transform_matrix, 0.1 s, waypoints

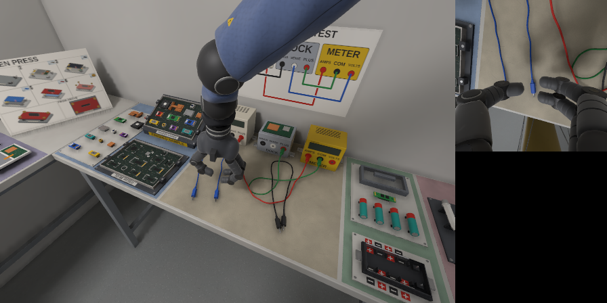R 488 267 65, 7 9 -99, 24 -97 -8, 24, tips 0 -24 159, 15 23 160, -15 23 160. Camera 129 39 529, 67 36 -65, 47 -88 0
matrix: 0.968 0.242 0.065 0.488 0.236 -0.967 0.094 0.267 0.086 -0.075 -0.993 0.065; gripper: 0.024; thumb: 0.000 -0.024 0.159; index: 0.015 0.023 0.160; middle: -0.015 0.023 0.160

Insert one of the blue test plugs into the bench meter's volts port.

matrix: 0.921 0.389 0.000 0.479 0.389 -0.921 -0.003 0.266 -0.001 0.002 -1.000 0.043; gripper: 0.025
